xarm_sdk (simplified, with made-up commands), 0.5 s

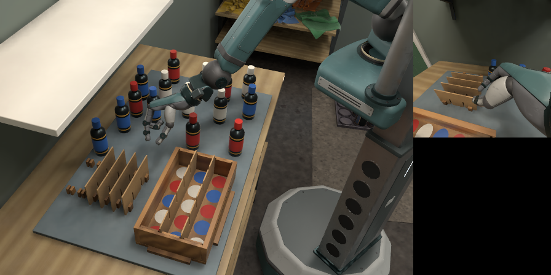R 272 660 944, -31 58 -75, 88 47 0, 7, tips 15 31 125, 16 61 126, 6 44 74. Base. Camera -409 1058 1690, 55 -47 -69, -62 -78 4
arm.set_servo_cartesian([272.2, 659.6, 944.4, 179.7, -41.0, 118.4])
arm.set_gripper_position(63)
arm.move_thumb(15.3, 30.5, 124.6)
arm.move_index(15.6, 61.5, 125.8)
arm.move_middle(5.8, 43.8, 74.3)
base.move(0.0, 0.0, 0.0)

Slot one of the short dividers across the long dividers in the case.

arm.set_servo_cartesian([232.0, 739.3, 914.6, 180.3, -45.5, 120.4])
arm.set_gripper_position(42)
arm.move_thumb(15.3, 32.5, 124.6)
arm.move_index(15.1, 61.1, 125.7)
arm.move_middle(5.8, 43.9, 74.7)
